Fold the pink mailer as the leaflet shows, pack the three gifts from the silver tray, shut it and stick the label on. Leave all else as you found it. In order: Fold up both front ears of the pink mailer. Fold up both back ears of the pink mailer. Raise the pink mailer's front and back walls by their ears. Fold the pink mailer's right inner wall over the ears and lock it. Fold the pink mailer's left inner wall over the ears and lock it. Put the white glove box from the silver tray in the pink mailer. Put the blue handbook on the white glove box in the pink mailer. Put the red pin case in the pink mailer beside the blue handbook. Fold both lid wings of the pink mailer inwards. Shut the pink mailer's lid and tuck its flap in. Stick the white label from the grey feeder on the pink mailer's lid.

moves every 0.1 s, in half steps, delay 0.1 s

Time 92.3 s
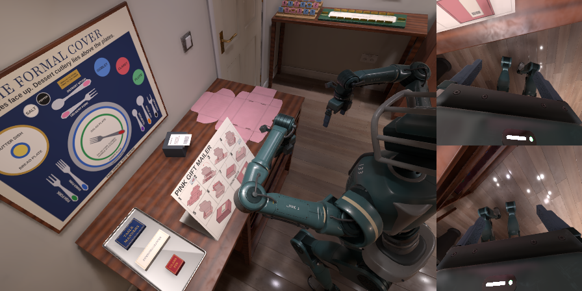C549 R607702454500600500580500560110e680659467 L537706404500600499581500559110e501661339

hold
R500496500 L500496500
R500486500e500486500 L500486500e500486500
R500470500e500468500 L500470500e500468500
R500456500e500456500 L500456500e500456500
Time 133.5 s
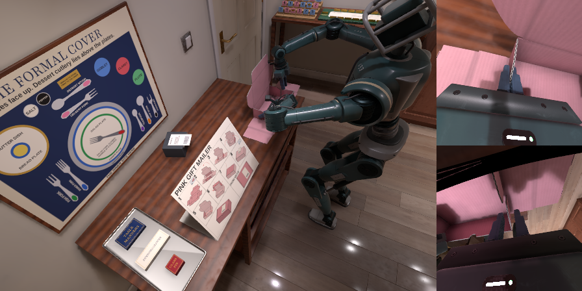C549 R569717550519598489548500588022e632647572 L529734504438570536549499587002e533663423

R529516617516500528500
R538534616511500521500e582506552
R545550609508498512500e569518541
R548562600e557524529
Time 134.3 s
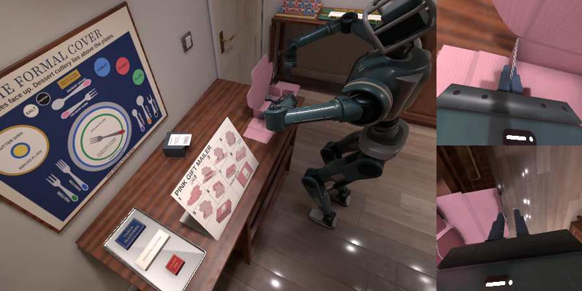C549 R584737589500600500548500588022e654657586 L529734504438570536549499587002e533663423

R493522490
R491510487
R490504485
R489500483
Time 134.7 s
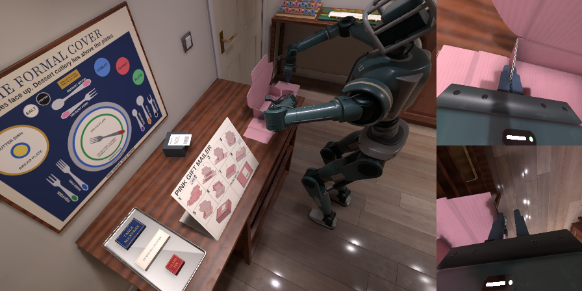C549 R583741588500600501548499588021e652658585 L529734504438570536549499587002e533663423

R491500482
hold
L498516501
hold
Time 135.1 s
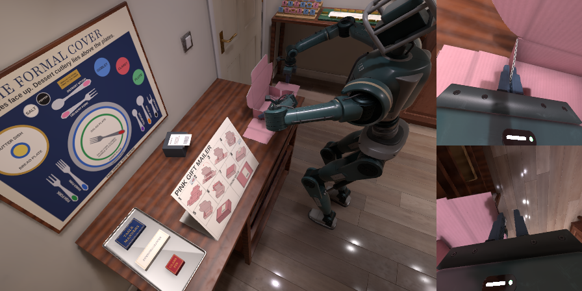C549 R583741587501600502548498588021e652658585 L528734504437570535549499587002e533663423

hold
R491494489
R490488488
R491480487
R491474487e504484502
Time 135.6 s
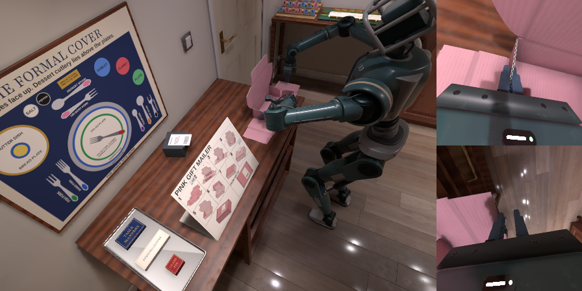C549 R583739587501600502548498588021e652657585 L528734504437570535548500587002e533663423

R490468485e500478500 Le501510502
R488464482495500503509
R486464478487500509500
R484468475475498514519
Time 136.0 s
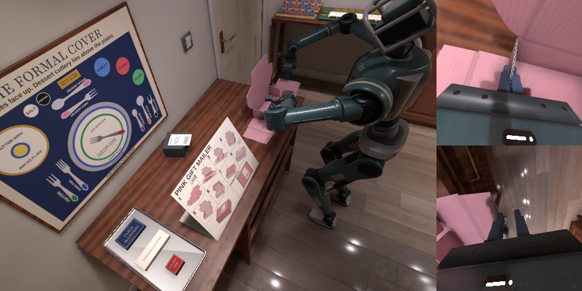C549 R582732585499600499549502587029e654654586 L528734504437570535548500588002e533663423

R483482470466498517500
R480496463459498522517
R477512458454498525500
R479514464453500526516
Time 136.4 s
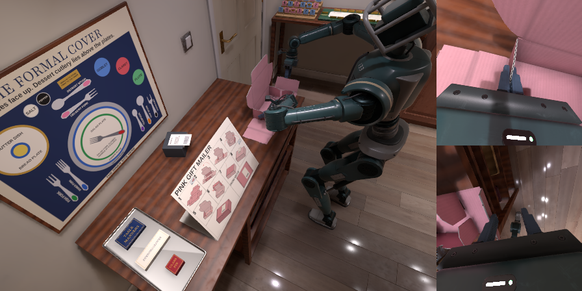C549 R579730579484595473545531583054e659659588 L528734504437570535549499587002e533663423

R481508467456500524500
R481500467459500522507e512538500
R478494462461500521500e505536497
R477492460463500520500e501538494
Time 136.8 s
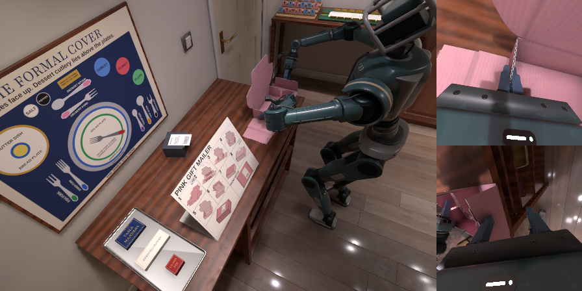C549 R575730573470579446538562569069e662668588 L528734504437570535549499587002e533663423

R476496456463498520500e501542490
R476502456467498519496
R477506458475500514500
R479504464484500508494
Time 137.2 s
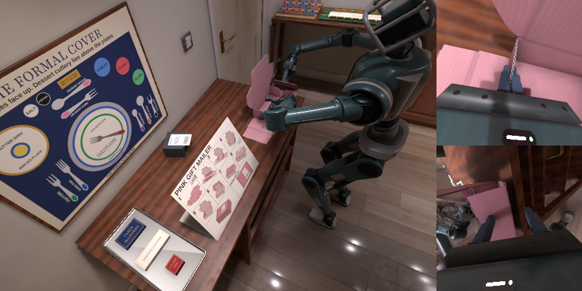C549 R570729564461560430528580552065e662677586 L528734504438570536549499587002e533663423

R483494470
R485482474502500499497
R483472473514500493500
R480470470523500487500
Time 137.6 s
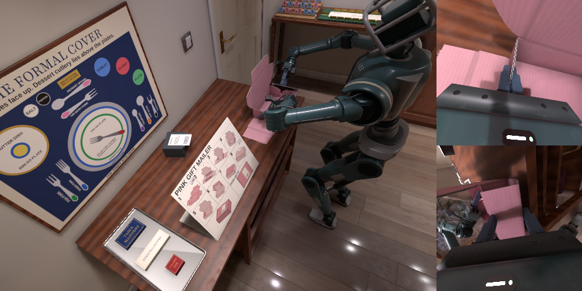C549 R567726558461560430529580553057e660675586 L528734504438570536549499587002e533663423

R477476465533500481500
R479486464544500476500e446422494
R478494462551500472500
R476500463556500468500
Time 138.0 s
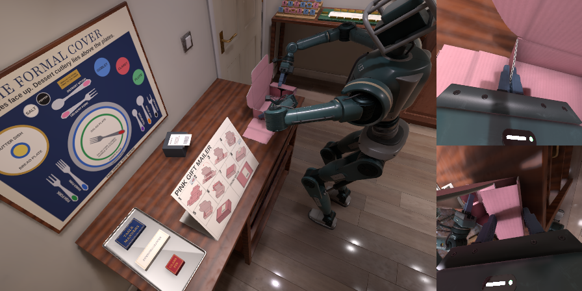C549 R563722551473583451540556573056e651661584 L528734504438570536549499587002e533663423

R479508468557500467500
R482514476558500472494
R485526491553502482500e425452439
R486534500549502494491e443468449
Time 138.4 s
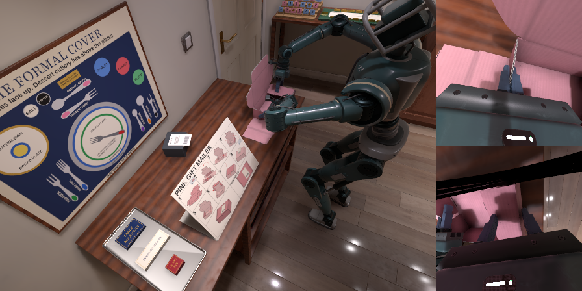C549 R560725545490599488547515587050e633648573 L528734504438569536549499587002e533663423

R489542509538502507500e469486470
R489546509526500514491e486496485
R492550513516500518500
R493546512510498520490
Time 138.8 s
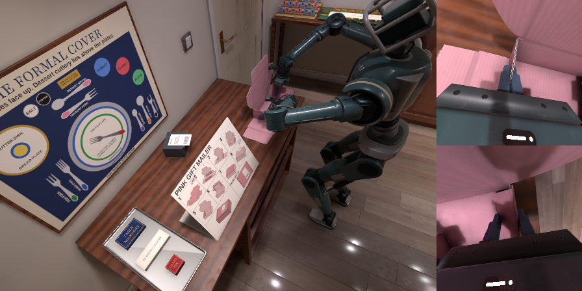C549 R558733548483598511549499587035e629646569 L528734504437569535549499587002e533663423

R499534510506498513490
R503524508501498504490
R505516508499500498486
R504512507499500498490
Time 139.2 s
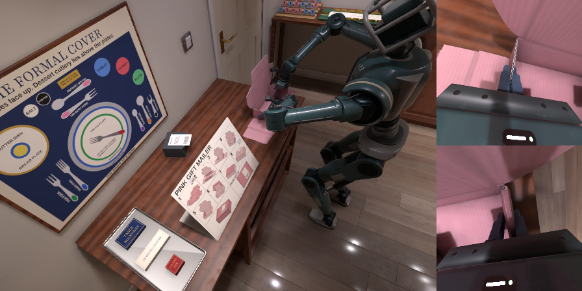C549 R559736550477596514549499587015e630646570 L528734504437569535549499587002e533663423

R501508502499498498492
R501508502499498498493
R499506498499498498495
R499506498501498497495
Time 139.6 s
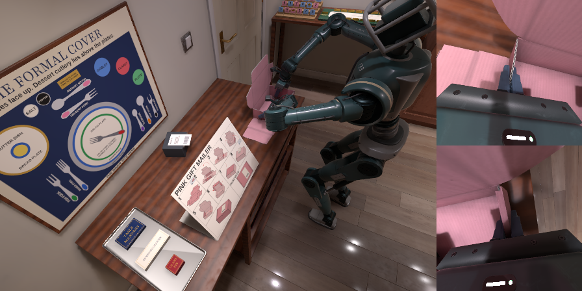C549 R559736551477596513549500587009e631647571 L528734504437569536549499587002e533663423

hold
hold
hold
hold
